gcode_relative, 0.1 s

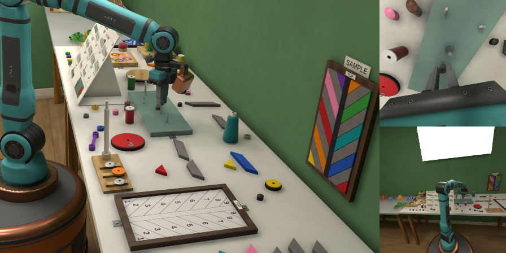R 449 -381 71, 0 0 -100, 94 33 0, 18. Base. Camera -451 -1692 690, 57 71 -41, 80 -59 8

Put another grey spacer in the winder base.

G91 G1 X-0.2 Y0.4 Z-5.2 A0.0 B0.0 C0.0 S0.0
